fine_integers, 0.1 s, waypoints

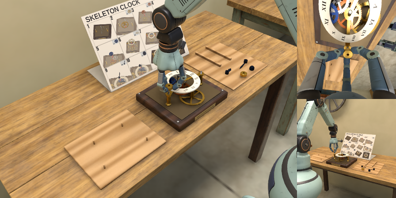R 450 -68 120, 1 0 -100, -86 50 0, 18, tips 0 -15 146, 19 11 146, -12 8 146. Base. Camera 60 620 758, 42 -62 -66, -84 -54 -3
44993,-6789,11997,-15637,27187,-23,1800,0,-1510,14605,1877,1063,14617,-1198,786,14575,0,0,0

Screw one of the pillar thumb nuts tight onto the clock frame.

44996,-6770,11125,-15639,27186,-26,360,0,-287,14011,145,124,13748,281,141,13770,9,-8,0
